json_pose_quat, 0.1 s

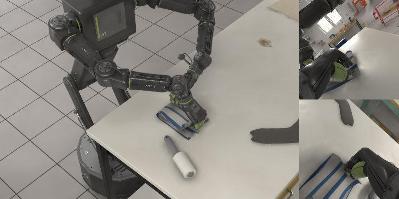R 626 39 42, -26 6 -96, 94 26 -23, 0, tips 16 36 125, 21 50 125, 2 49 125, -12 47 120, -28 85 110. L 462 73 25, 6 -37 -93, -13 92 -38, 15, tips 15 -32 124, 21 -62 126, 4 -62 126, -12 -63 122, -28 -65 109. Camera 1570 -860 1421, -59 42 -69, 62 78 -6
{"right": {"position": [0.626, 0.039, 0.042], "rotation": [0.121, -0.605, -0.785, 0.056], "gripper": 0.000, "thumb": [0.016, 0.036, 0.125], "index": [0.021, 0.050, 0.125], "middle": [0.002, 0.049, 0.125], "ring": [-0.012, 0.047, 0.120], "little": [-0.028, 0.085, 0.110]}, "left": {"position": [0.462, 0.073, 0.025], "rotation": [0.019, -0.071, 0.979, -0.192], "gripper": 0.015, "thumb": [0.015, -0.032, 0.124], "index": [0.021, -0.062, 0.126], "middle": [0.004, -0.062, 0.126], "ring": [-0.012, -0.063, 0.122], "little": [-0.028, -0.065, 0.109]}}

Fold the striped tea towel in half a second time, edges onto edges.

{"right": {"position": [0.632, 0.040, 0.041], "rotation": [0.104, -0.605, -0.788, 0.037], "gripper": 0.013, "thumb": [0.016, 0.028, 0.123], "index": [0.021, 0.067, 0.126], "middle": [0.003, 0.067, 0.125], "ring": [-0.013, 0.069, 0.122], "little": [-0.028, 0.083, 0.110]}, "left": {"position": [0.461, 0.073, 0.021], "rotation": [0.017, -0.071, 0.979, -0.191], "gripper": 0.022, "thumb": [0.017, -0.024, 0.126]}}
